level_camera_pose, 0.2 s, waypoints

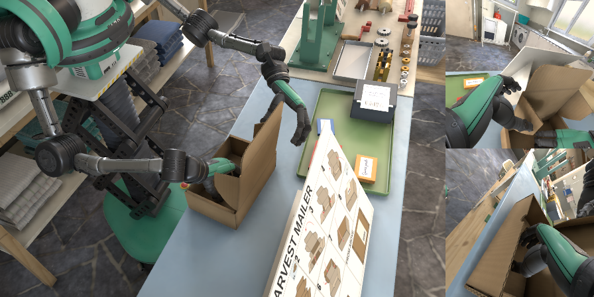R -59 765 569, 29 94 -15, 54 -3 84, 42, tips 15 18 124, 21 75 125, 4 75 125, -13 76 122, -27 78 109. L 83 618 622, -42 57 -70, -86 -1 51, 80, tips 14 2 124, 21 -89 125, 4 -95 125, -13 -95 122, -28 -97 106. Base. Camera 784, -6 73 69, 100 9 0
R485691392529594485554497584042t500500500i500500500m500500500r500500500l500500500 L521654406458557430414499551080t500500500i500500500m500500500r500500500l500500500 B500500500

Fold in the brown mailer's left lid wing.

R485694392527595484554499584047i501507501m499500500l500501500 L520655405458557430414499551061t501492500i500513500m500512500r500512500l500507503
